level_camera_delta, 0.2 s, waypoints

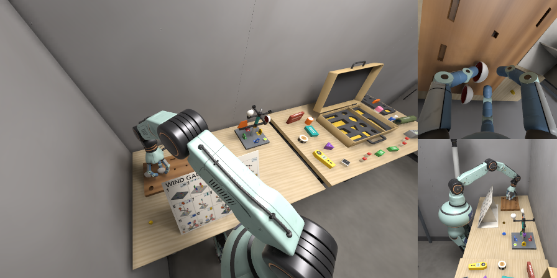R -262 703 339, 11 94 -31, 30 -33 -89, 40, tips 0 -28 146, 24 14 147, -24 14 146. Base. Camera 771, 0 78 62, 100 0 0

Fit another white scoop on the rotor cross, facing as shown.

R501508498500500500501t500500500i500500500m500500500 B500500500
